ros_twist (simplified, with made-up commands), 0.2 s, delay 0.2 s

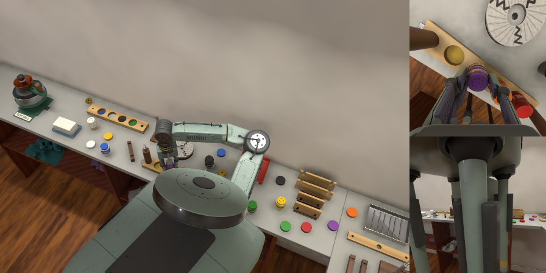R 369 380 70, 0 0 -100, 78 -62 0, 40. Base. Camera -181 -299 1405, 46 39 -80, 64 -77 -1

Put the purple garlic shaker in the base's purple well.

twist: {linear: {x: 0.000, y: 0.000, z: -0.002}, angular: {x: 0.00, y: 0.00, z: 0.00}}
gripper: {position: 0.035}
cmd_vel: {linear: {x: 0.000, y: 0.000}, angular: {z: 0.00}}
